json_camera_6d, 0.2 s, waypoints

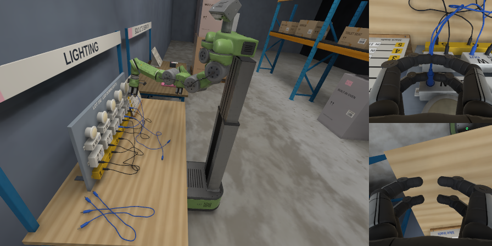R -58 -288 1777, -10 84 53, -17 51 -84, 22, tips 18 -19 131, 18 19 131, -18 19 131, -18 -20 131. L -407 -214 1372, -23 82 52, 0 53 -85, 0, tips 18 6 129, 18 -4 129, -18 -11 130, -18 11 130. Base. Camera 1636, 10 -84 -54
{"right": {"position": [-0.058, -0.288, 1.777], "rotation": [0.980, 0.178, -0.091, -0.171, 0.513, -0.841], "gripper": 0.022, "thumb": [0.018, -0.019, 0.131], "index": [0.018, 0.019, 0.131], "middle": [-0.018, 0.019, 0.131], "ring": [-0.018, -0.020, 0.131]}, "left": {"position": [-0.407, -0.214, 1.372], "rotation": [0.974, 0.190, 0.124, 0.003, 0.534, -0.846], "gripper": 0.000, "thumb": [0.018, 0.006, 0.129], "index": [0.018, -0.004, 0.129], "middle": [-0.018, -0.011, 0.130], "ring": [-0.018, 0.011, 0.130]}, "base": [0.000, 0.000, 0.000]}

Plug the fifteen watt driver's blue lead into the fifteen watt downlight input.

{"right": {"position": [-0.060, -0.287, 1.777], "rotation": [0.980, 0.176, -0.092, -0.171, 0.514, -0.841], "gripper": 0.022, "thumb": [0.018, -0.020, 0.131], "index": [0.018, 0.019, 0.131], "middle": [-0.018, 0.020, 0.131], "ring": [-0.018, -0.019, 0.131]}, "left": {"position": [-0.409, -0.214, 1.372], "rotation": [0.973, 0.192, 0.129, 0.005, 0.539, -0.842], "gripper": 0.000, "thumb": [0.018, -0.008, 0.120], "index": [0.018, 0.016, 0.114], "middle": [-0.018, 0.010, 0.116], "ring": [-0.018, -0.009, 0.116]}, "base": [0.000, 0.000, 0.000]}
